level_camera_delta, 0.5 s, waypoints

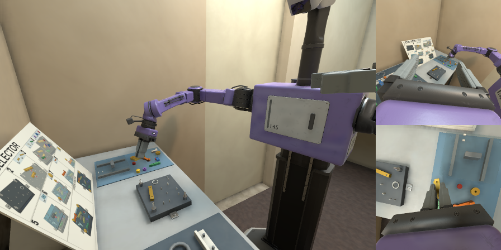R -217 356 696, -29 89 -34, -75 1 66, 11. L 232 27 310, -89 9 45, 45 3 89, 94. Base. Camera 429, -1 31 95, 100 2 0

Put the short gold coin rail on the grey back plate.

R553493429501577500489 L500500499
